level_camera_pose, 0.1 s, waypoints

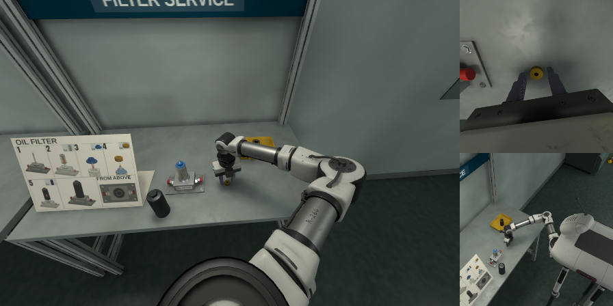R -12 636 469, 1 100 -1, 95 0 30, 42. Base. Head -5 44. Camera 659, 0 70 71, 100 0 0
R497659367501600499595500530042 B500500500 E500500

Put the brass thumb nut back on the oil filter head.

R497661367501600500595500530042 E501500
